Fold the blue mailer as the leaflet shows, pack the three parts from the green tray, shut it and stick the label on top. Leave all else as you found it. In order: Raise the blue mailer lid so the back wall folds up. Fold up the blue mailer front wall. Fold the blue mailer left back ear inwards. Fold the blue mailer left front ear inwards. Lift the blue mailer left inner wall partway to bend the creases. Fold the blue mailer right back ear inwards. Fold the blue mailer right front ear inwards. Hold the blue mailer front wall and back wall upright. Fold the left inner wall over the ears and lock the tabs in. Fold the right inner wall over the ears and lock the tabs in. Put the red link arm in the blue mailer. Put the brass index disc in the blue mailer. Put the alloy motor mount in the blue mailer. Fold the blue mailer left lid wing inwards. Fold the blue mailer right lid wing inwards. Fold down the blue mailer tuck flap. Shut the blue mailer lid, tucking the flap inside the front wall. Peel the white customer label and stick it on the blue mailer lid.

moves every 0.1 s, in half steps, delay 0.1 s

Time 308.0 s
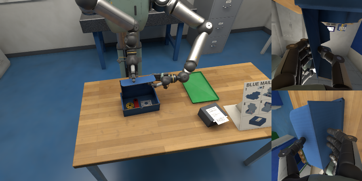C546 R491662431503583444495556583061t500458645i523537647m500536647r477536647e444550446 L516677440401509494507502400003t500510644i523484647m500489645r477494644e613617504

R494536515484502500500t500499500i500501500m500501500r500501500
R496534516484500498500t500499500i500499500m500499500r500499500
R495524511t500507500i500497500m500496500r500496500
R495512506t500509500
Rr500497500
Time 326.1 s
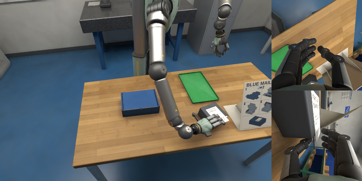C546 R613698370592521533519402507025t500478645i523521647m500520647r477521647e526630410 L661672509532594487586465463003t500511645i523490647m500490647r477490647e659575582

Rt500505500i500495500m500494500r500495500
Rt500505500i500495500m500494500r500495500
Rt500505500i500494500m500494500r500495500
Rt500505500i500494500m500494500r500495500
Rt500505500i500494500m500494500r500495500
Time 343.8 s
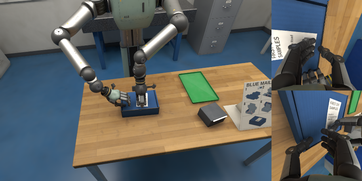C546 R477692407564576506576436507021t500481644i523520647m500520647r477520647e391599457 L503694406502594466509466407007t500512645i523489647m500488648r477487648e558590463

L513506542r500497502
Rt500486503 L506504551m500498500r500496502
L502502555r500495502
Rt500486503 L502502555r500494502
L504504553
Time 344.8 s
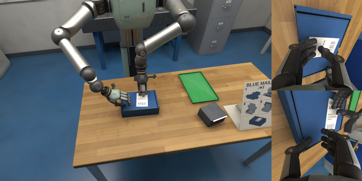C546 R478692407564576506576436508023t500479645i523520647m500520647r477520647e391599457 L506694430503594465509465407003t500512645i523491646m500491646r477492646e568591465

hold
Li500497501m500495502
R500506502 L501502506r500492503
R496490502 L501482506r500492503e496482498
R490470503t500485502i500501500m500502500r500502500 L506458505t500501500i500495501m500493502r500490503
R475448507t500484501i500505500m500505500r500505500 L522434504t500505500i500494500m500494500r500493500
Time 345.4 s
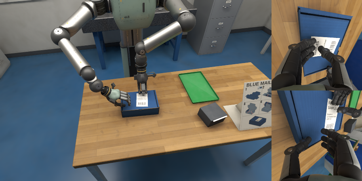C546 R477690407564577506576436507029t500473646i523520647m500520647r477520647e391599457 L506691430503594466509465407007t500512645i523489647m500487648r477485648e568589464

R462432514t500494499i500508500m500508500r500509500 L541426509t500508500i500493500m500494499
R451432521t500499498i500511500m500511500r500511500 L565436513t500511500i500491500m500493499r500496499
R445440524i500509500m500509500r500509500 L583450514t500512500i500490500m500491499r500493499
R441446525 L591460510t500511500i500490500m500490500r500492499
R441448523 L591462510m500493500
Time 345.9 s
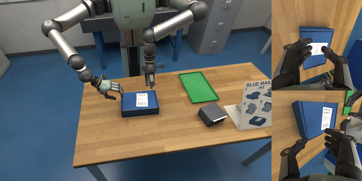C546 R464674411564577506576436508049t500465645i523531647m500531647r477531647e379590464 L521675432503594465509465407028t500524645i523478647m500478647r477477647e582578468

R453458521 L589462512502500500500
R464468516 L585460510e577470551
R483482510 L571468510
R495494506 L555478508
L530490505
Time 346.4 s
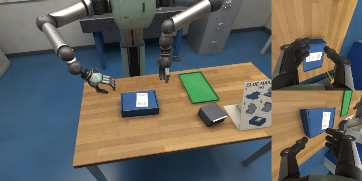C546 R455665415564577506576436508050t500465645i523533647m500533647r477533647e370586472 L542665434503594466509466407039t500529645i523472647m500472647r477472647e604570481

hold
hold
hold
hold
hold
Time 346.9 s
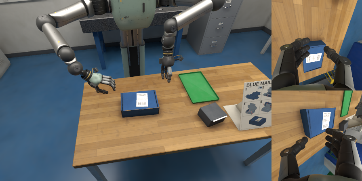C546 R454666415564577506576436508050t500465645i523533647m500533647r477533647e370586472 L546664434503594466509466406039t500529645i523472647m500472647r477472647e607570483

R504498504
R506496505
hold
hold
hold
hold
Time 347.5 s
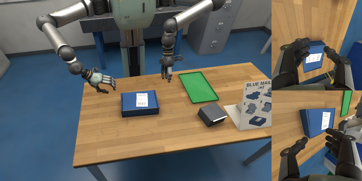C546 R455665415564577506576436508050t500465645i523533647m500533647r477533647e370586472 L546664434503594466509466406039t500529645i523472647m500472647r477472647e607570483

hold
hold
hold
hold
hold
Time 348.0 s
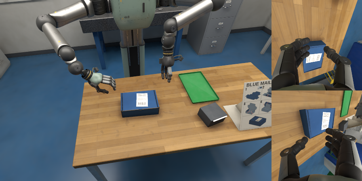C546 R455665415564577506576436508050t500465645i523533647m500533647r477533647e370586472 L546664434503594466509466406039t500529645i523472647m500472647r477472647e607570483

done
